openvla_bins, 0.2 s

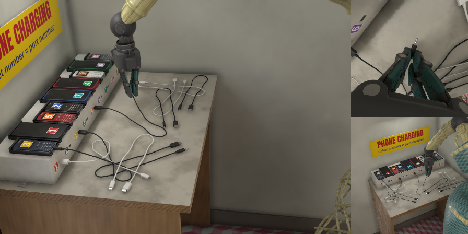R -155 -94 1578, 7 89 44, 92 -23 32, 8. Base. Camera 802, -4 -85 -52

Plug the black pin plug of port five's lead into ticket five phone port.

116 141 97 126 93 107 0 128 128 128
